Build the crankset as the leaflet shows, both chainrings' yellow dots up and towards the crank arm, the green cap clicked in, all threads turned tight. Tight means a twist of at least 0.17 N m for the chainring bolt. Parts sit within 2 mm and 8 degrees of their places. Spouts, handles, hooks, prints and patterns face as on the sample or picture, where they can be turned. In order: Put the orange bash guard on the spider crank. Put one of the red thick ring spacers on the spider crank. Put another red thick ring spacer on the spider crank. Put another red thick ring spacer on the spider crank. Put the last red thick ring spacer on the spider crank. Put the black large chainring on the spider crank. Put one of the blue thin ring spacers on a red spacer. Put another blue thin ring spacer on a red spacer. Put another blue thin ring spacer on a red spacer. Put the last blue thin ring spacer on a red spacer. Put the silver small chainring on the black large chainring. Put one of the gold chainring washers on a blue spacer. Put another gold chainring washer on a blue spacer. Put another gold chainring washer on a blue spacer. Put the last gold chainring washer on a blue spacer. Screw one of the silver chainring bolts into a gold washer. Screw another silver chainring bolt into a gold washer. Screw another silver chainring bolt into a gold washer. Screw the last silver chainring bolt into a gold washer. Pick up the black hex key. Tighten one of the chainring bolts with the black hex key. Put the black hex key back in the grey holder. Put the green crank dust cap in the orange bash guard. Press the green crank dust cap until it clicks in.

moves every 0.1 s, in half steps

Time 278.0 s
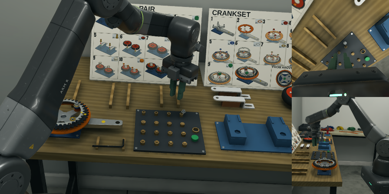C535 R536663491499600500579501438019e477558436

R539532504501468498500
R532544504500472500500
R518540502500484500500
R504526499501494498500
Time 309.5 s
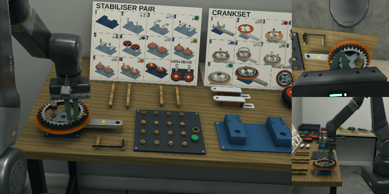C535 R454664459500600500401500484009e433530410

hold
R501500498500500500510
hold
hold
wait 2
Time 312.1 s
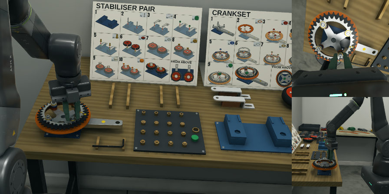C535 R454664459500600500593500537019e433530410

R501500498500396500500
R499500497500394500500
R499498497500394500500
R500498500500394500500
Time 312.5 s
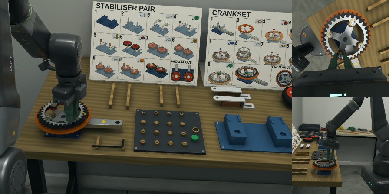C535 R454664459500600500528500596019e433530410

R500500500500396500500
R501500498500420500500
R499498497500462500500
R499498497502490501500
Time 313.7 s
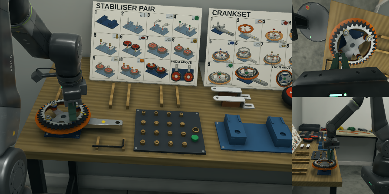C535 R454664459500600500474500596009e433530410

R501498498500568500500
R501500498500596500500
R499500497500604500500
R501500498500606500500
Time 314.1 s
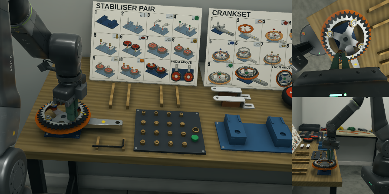C535 R454664459500600500544500590009e433530410

R501500498500606500500
R501500498500604500500
R500500500500604500500
R500500500500606500500
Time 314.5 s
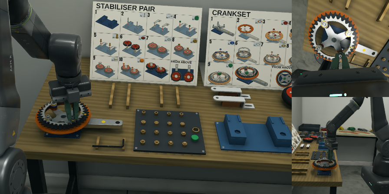C535 R454664459500600500591500541009e433530410

R500500500500606500500
R500500500500604500500
R500500500500604500500
R500500500500606500500
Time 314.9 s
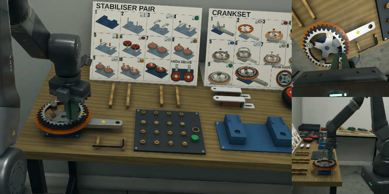C535 R454664459500600500588500453009e433530410

R501500498500606500500
R501500498500606500500
R501500498502606501500
R501500498502604501500
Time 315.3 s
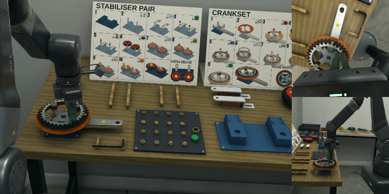C535 R454664459500600500527500404009e433530410

R501500498500604500500
R501500498500606500500
R501500498500606500500
R501500498500606500500
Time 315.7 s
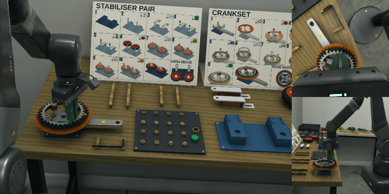C535 R454664459500600500449500414009e433530410

R501500498500604500500
R501500498500604500500
R501500498500606500500
R501500498500582500510
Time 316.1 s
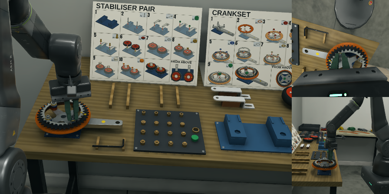C535 R454664459500600500403500474009e433530410

R500500500500540500500
hold
hold
hold
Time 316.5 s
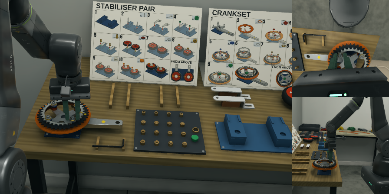C535 R454664459500600500401500484019e433530410

hold
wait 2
R499490497
R501482498502502501500
R504480495504514508500
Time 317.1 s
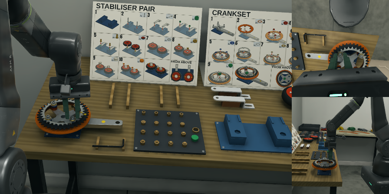C535 R454662459500600501401500485019e433529408

R507484492503530516500
R513486485506542521500
R519490481510548522500
R525494475510550522500
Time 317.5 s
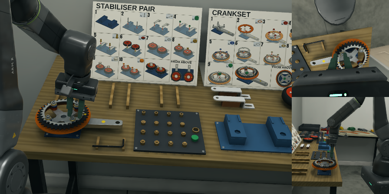C535 R457660457486599508402485513019e437528403

R532498473510552520500
R538504468511554518500
R539508466511554518500
R539512466510552516500
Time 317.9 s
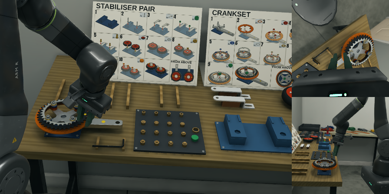C535 R465660450477595523419469549019e443527398

R540516469510554514500
R539522473509556511500
R535526476507554511500
R531530483508554509500
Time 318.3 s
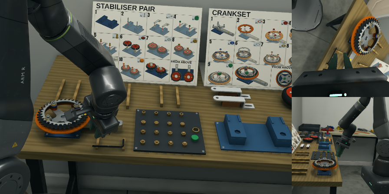C535 R474665444481590539449457575019e450528397

R527534490508556509500
R522536499506556508500
R515536505506552508500
R509530505504540506500
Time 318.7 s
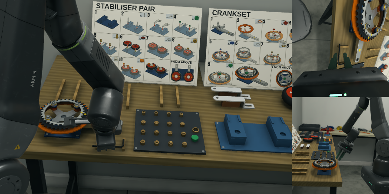C535 R479673444494587549487451586019e459531402

R505520504501526503500
R501508503502514501500
R497502501
R498500499500502500500
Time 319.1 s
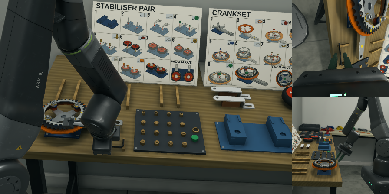C535 R480676444499586550499450586019e462533404

hold
hold
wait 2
R497500501
hold
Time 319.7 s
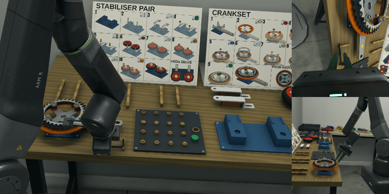C535 R480676444500587550499450587019e462533404

hold
R498498499
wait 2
R497504501
R497510503
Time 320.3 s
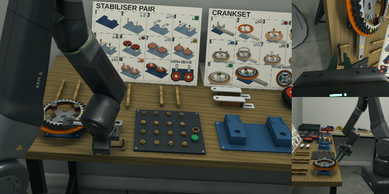C535 R480676445500587550499450587019e462533405

R498514506
R499514508
R499512508
R498510506500500500481
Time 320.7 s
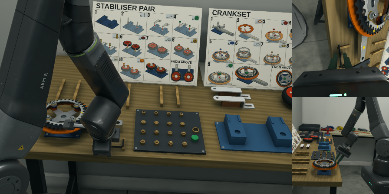C535 R480679446500587550499450587019e466536408

hold
hold
hold
R498500499
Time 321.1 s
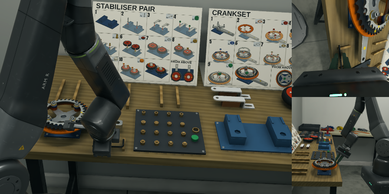C535 R480680447499587550499450587005e466536409

hold
R498498499
R498492499
R498484499501496498500
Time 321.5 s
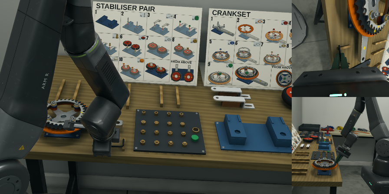C535 R480680447499587550500450587004e466536408

R496478501503480492500
R495474503506464487500
R496466505511448480500
R494462506512436477500
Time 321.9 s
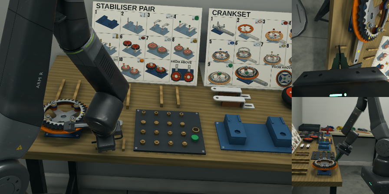C535 R479674447494585553473448581004e462533404

R491462508515432475500
R488464511516432476500
R487466513517432474500
R487470515520434473500
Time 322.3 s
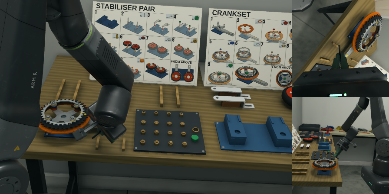C535 R477666450481581556428450547004e459530399

R484472516521434473500
R482474517523434474500
R480474521525436475500
R480478521525436475500
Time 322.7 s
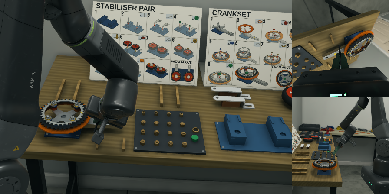C535 R473660454468576557407463497004e458530399

R480480521528436473500
R478480522530438474500
R478482522532438475500
R478486522532438475500
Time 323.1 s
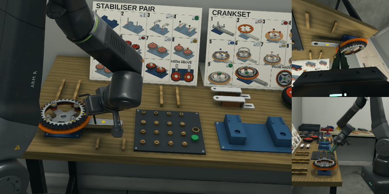C535 R470656458457571555413485453004e459531401

R479486525533438475500
R477488524535440476500
R478490522537440477500
R479490520539440477500
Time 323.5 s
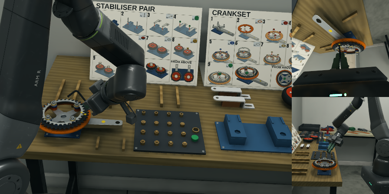C535 R465654463445567550445516418004e460533406

R479492520540442480500
R480492521542444480500
R483494520544444481500
R482494515546444484500
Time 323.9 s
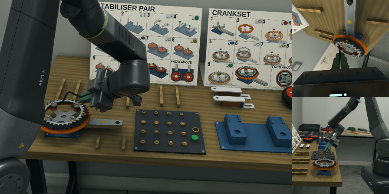C535 R461652469433561543494553415004e462536411

R485496514547444484500
R487498513547444484500
R488498511549446487500
R489498507550446489500
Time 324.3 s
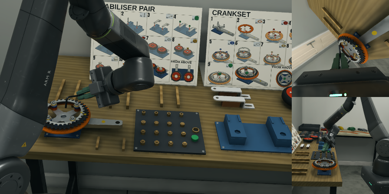C535 R458652472423555533532578446004e465540418

R492500506547450492500
R492504504540458494500
R496508501527472496500
R496510499515486499500
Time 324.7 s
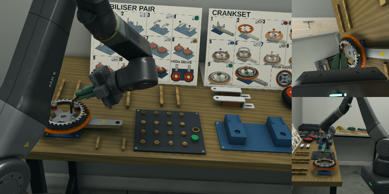C535 R457653473417550523548586483004e468544423

hold
R497500497503498499500
hold
R498500499
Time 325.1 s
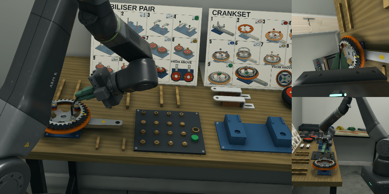C535 R456653473416550523548587487004e468545424

hold
hold
hold
R499504497
R498508499
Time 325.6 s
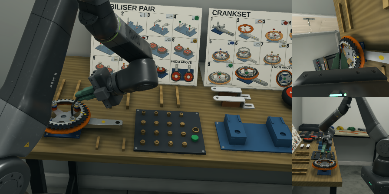C535 R457654473416550523548587487004e469545425

R498508499
R498506499
R501504498501502498500
R503502497
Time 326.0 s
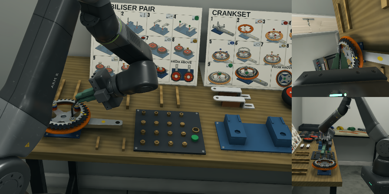C535 R457656473416550523548587487004e469546426

R503502497501504498500
R503502497501506498500
R501504496501508498500
R501506496501508498500
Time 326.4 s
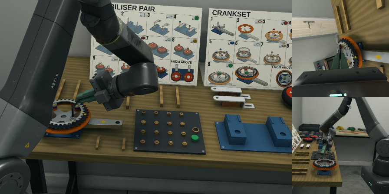C535 R458656473418550527547587484004e470546424

R499504496501506498500
hold
R498498499
hold
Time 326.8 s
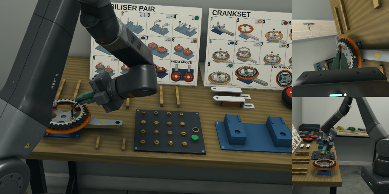C535 R458656473419551529548586483004e470545424

R500498500500502500500
R505498497502514501500
R512498496503528499500
R515498494501532498500
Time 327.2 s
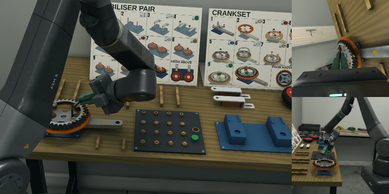C535 R459656472423550540545586477004e470544421

R515500492500532500500
R513500492500532500500
R514500490498532499500
R515498488498532499500
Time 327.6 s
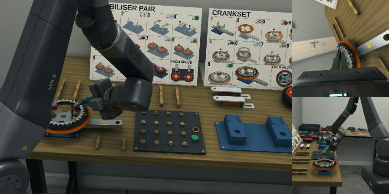C535 R462657471435550557538586467004e470541415

R513498487500532500500
R513498485500530500500
R513500485498532499500
R512500483498532499500
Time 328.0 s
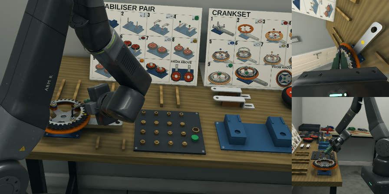C535 R465657469451550571529587459004e470538409

R510498482498528499500
R507498485498516499500
hold
hold
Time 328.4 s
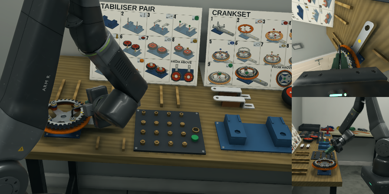C535 R466656467459550576525586456004e469536406

R498498499499492502500
R495498503499484502500
R497492503500488500500
R497484501
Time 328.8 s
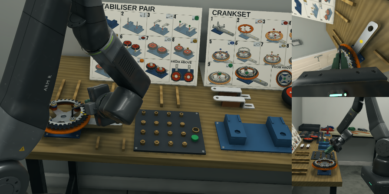C535 R465656468453550572527586458004e469537407

R496476499501498498500
R490476499500494500500
R473482504500480500500
R457488509500464500500
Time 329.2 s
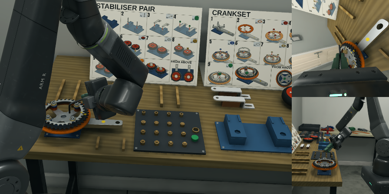C535 R461651469445551567532586461004e465534406

R448496510500458500500
R446500510500456500500
R446502510500454500500
R446502510500454500500
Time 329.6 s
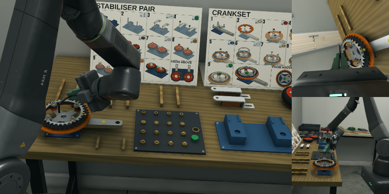C535 R451651471428551547542586472004e463537414

R447502508500454500500
R449502506500454500500
R452502505500456500500
R454502506502458501500
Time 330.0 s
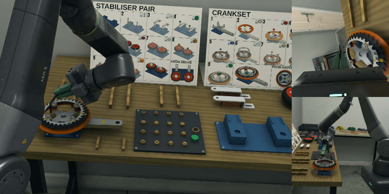C535 R439652473415551516550586490004e459541424

R467506504502470501500
R481508500500484500500
R492504497
R496500499500498500500
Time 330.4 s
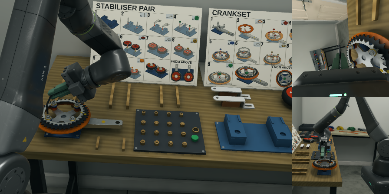C535 R436653473414551507550586496004e457544429

hold
R499500497
hold
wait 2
R498504499504504495500
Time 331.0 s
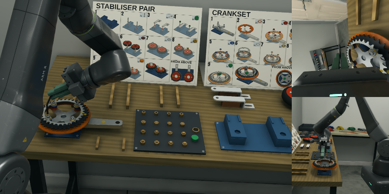C535 R436654473414551506550586496004e457544429

R498508499505508491500
R497508497
R499508497501502498500
R503504499501502498500
